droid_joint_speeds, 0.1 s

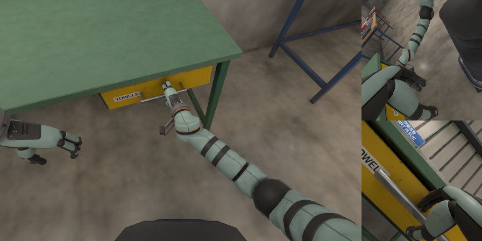R joints 42 5 -38 72 -49 -31 87, 636 55 723, 69 24 -68, 64 23 73, 40, tips 13 13 104, 17 65 105, 4 66 105. L joints 3 98 17 144 125 -73 8, 319 257 902, -8 19 -98, -37 90 21, 42, tips 13 -12 105, 18 -67 105, 3 -67 105. Torso joints 158. Base. Head 0 45. Camera 195 2 1254, 52 0 -86, 0 -100 0

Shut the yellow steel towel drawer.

[-0.12, 0.10, -0.05, 0.37, 0.37, -0.16, -0.31, 0.45, 0.002, -0.045, 0.000, 0.000, 0.038, 0.000, 0.000, 0.039, 0.000, 0.00, 0.00, 0.01, 0.01, 0.00, -0.01, 0.01, 0.48, 0.000, 0.000, 0.000, 0.000, 0.000, 0.000, 0.000, 0.000, 0.000, 0.000, 0.000, 0.000, 0.00, 0.00, 0.00]
